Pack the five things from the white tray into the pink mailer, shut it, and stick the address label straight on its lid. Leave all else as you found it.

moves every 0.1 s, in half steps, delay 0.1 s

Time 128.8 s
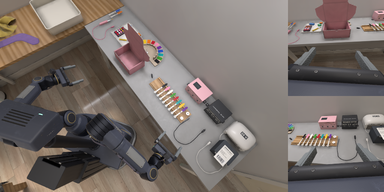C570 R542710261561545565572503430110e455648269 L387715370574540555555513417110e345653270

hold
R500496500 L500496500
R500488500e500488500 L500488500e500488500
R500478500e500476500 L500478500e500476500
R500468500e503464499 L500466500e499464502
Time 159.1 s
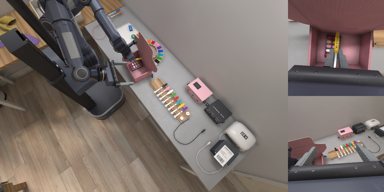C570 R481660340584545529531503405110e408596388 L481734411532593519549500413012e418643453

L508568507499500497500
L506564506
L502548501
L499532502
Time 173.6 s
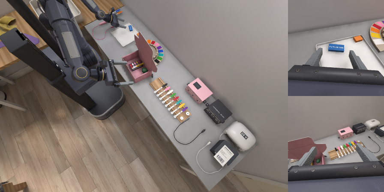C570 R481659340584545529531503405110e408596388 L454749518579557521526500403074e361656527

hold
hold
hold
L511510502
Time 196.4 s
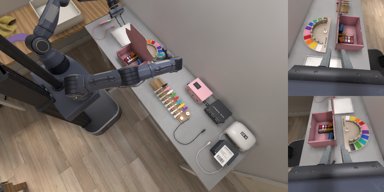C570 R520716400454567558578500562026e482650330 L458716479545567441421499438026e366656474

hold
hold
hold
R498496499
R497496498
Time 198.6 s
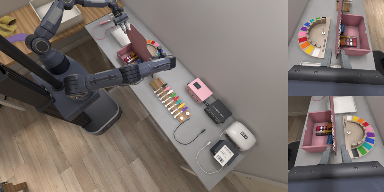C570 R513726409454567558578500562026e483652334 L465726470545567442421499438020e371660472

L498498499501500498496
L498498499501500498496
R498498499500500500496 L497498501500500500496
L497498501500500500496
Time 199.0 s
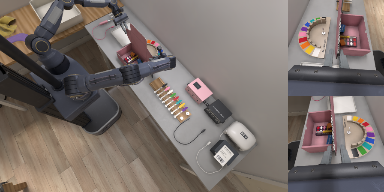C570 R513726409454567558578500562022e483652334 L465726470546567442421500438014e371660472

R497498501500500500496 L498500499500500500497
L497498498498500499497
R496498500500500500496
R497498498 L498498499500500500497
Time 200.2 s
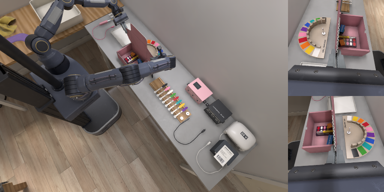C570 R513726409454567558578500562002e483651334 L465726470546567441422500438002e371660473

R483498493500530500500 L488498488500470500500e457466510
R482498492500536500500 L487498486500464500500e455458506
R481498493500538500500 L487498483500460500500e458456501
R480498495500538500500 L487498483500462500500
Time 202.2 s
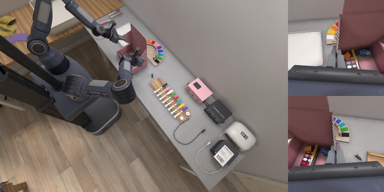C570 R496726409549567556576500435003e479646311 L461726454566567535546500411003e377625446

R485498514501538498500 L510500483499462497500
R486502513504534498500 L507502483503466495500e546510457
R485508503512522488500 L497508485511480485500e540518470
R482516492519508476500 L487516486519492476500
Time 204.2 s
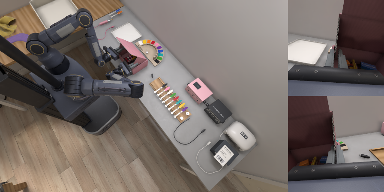C570 R487738407582507557556506418002e487691330 L457738445574507567567495426017e406663437

L496498500
L485496489494500506500
L470496476487500514500
L457494463482500522500
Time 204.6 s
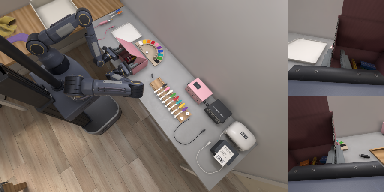C570 R487738407582507557557506418003e487691330 L454738442574514566567495426022e405660438

L450492462481502528500
L454482480488508528500
L459472506496516527500
L466466526503522527500
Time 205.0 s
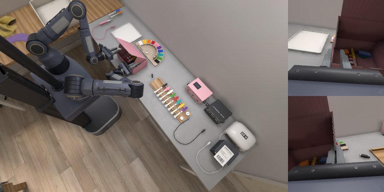C570 R487738407582507557557506418003e487691330 L446735437572532561565500424022e400651440

L471460534505524526536
L477460531508524526500e424412511
L484462528508524526500e422414503
L494462522507524527500
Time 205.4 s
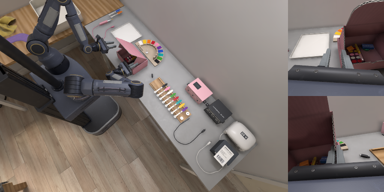C570 R487738407582507557557506418003e487691330 L440727444574544550549515414036e386633445

L502460520505526526500
L509462517505526526500
L512462516507526527500
L513460514507526527500
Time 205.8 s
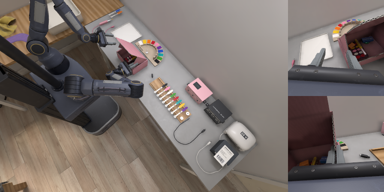C570 R487738407582507557556506418003e487691330 L441720448573556539528527408058e370618443

L510462515505524526500
L510462515505524526500
L511464513507526527500
L511464513507526527500
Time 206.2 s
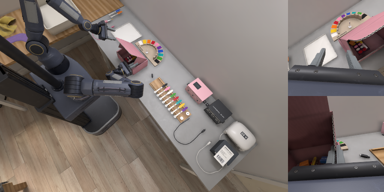C570 R487738407582507557556506418002e487691330 L444711452566570528502536407058e360606431

L511462513505526526500
L511460513506526525500
L510458515506524525500
L508462518507524527500
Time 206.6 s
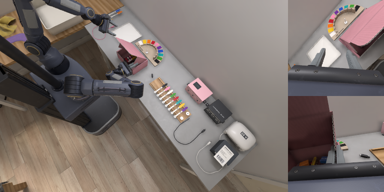C570 R487738407582507557557506418002e487691330 L447703455558579521480538410058e363603415

L508462518507524527500
L508464514507524527500
L514470504507524527500
L526482483506524525500
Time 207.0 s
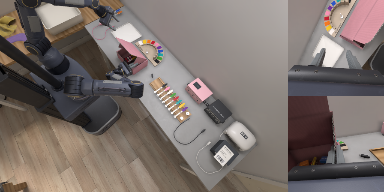C570 R487738407582507557557506418002e487691330 L450695458544588516457536417058e370605406

L539494460506522522500
L551504437506522522500
L560512424506520522500
L563514419506520522500
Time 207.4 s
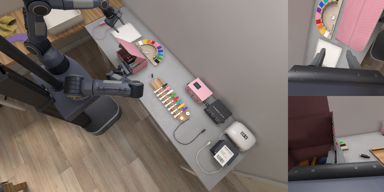C570 R487738407582507557557506418002e487691330 L459695448531594514438531428058e379610400

L561514420505520519500
L551512432504518516500
L539508449502512513500
L522504471500508507500
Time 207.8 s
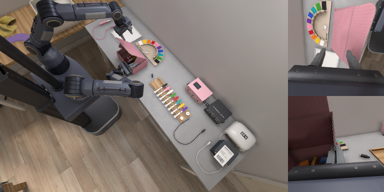C570 R487738407582507557557506418003e487691330 L472698433519597514425523438058e390620393

hold
L497498501501500498500
hold
hold
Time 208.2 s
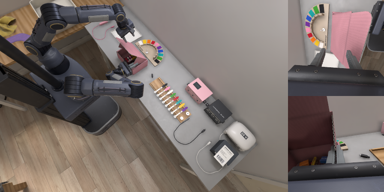C570 R487738407582507557556506418003e487691330 L474698430517597514424522440058e393623392

R497498501500500500504 L482512492
L466526483
L460532477
L464534479
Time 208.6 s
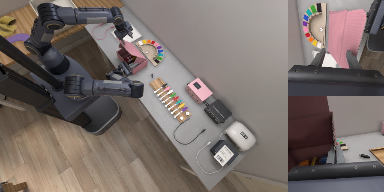C570 R487738407582507557557506418002e487691330 L470702428518597514424523439058e391621390

L472540481
L477546484
L484552491
L493556496
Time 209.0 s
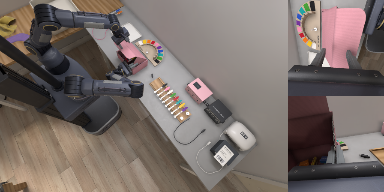C570 R487738407582506557557506418002e487691330 L465710425518597514424523440057e389620387

L502554504
L510550511500500500494
L513542514
L513530514501500498500
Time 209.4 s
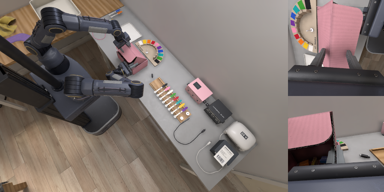C570 R487738407582506557557506418002e487691330 L467720426518597514424522439057e394624388

L515524514503500495500
L514524513
R497496501500500500500 L508516509
hold
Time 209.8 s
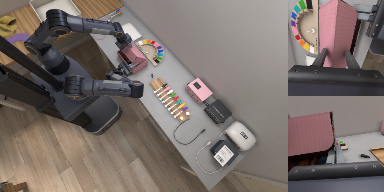C570 R487738407582508556556505417002e487691330 L470725428519597515424525440052e397628390

hold
hold
R496498500501500498518
hold
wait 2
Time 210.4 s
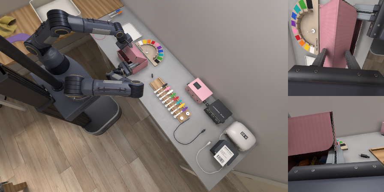C570 R487738407582507556556505417002e487691330 L470725428519597515424525440052e397628390

hold
R498498499
R491498492497500505500
R475496483491500511500
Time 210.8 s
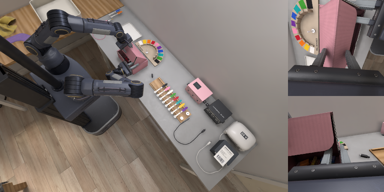C570 R487738407582507556556505417020e487691330 L470725428520597515424525440052e397628390

R458496473484500519500 L499502502
R445494463480500526500
R458490450482500522500 L497506501505500496500
R492486430488498512500 L494512499509500489500
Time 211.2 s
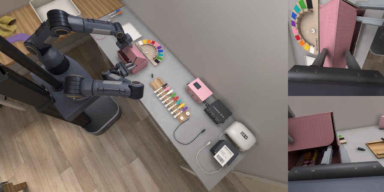C570 R479737401580523555556504417020e487688327 L470725428520597515424525440052e397628390

R521486431490496501513 L491520495516502481500
R534486453484492491500 L488526493520502474500
R537488480481486482500e492424474 L486530492521502473500
R538488494478482478500e490426494 L485532494521502473500
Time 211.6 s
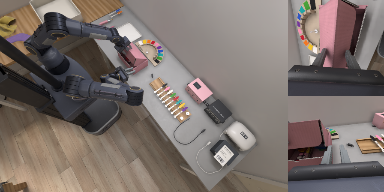C570 R482734388578530555559495419030e486672313 L468729427534591526428543445052e395627381

R536488498476482477500 L485534494521500473500
R535488500475482476500 L485534494520500474500
R535488500475482476500 L488526493
R535488500474482478500 L490516494497500505500
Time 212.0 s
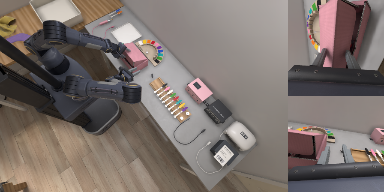C570 R491732388575527561566471431033e483659313 L466736425550578538438562453053e395631373

R535488500474482478500 L491508495484500519500
R535488500475482476500 L491506495479500527500
R535490500476482477500 L491506495477500531500
R535490500475482479500 L491504495478500529500
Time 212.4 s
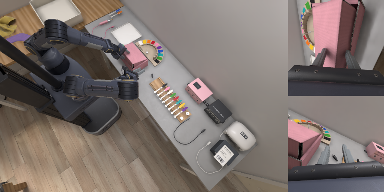C570 R498730388571527565568451445033e481651313 L464738424540586531431551448052e396629378

R536488498474482478500 L491506495476500530500
R535488500475482476500 L491508495476500530500
R533490499476482477500 L490512497477500531500
R534490497476480477500 L490516497477500531500
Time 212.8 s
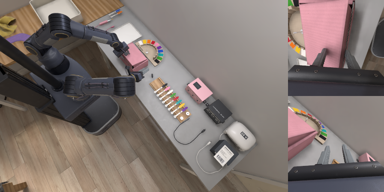C570 R506728388567528569563430467033e477641314 L463739423518597514423523441051e400631389

R534490497476482477500 L492518498479500527500
R533490499475482476500 L494518499481500524500
R533490499474482478500 L496518500484500519500
R533490499475482479500 L496516500491500511500
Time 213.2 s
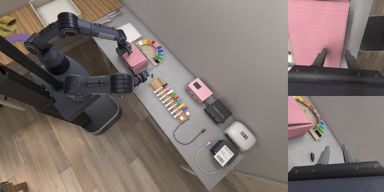C570 R513727387562529573554417487033e475638314 L462742423501600501421501439051e404637396

R536490498476482477500 L497512501497500505500
R536490498475482476500 L497506501499500502500
R533490499475482476500
R533488499476482477500
